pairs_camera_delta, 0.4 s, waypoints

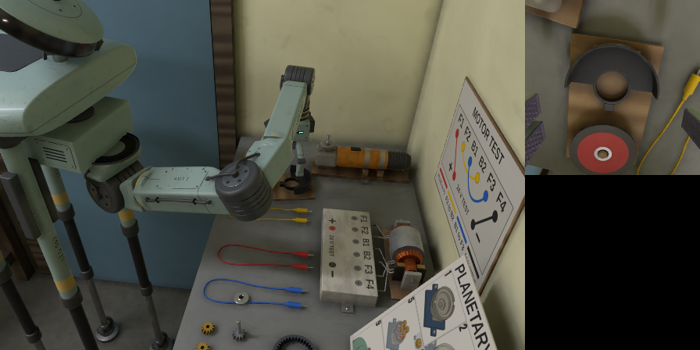R 87 -37 1210, -2 80 60, 19 59 -78, 120. Base. Camera 1633, 1 -80 -60

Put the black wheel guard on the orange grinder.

position x=+6 y=+54 z=+42 rotation rx=-0.3 ry=+6.5 rz=+4.4 | base forward=+0 left=+0 turn_left=+0.0
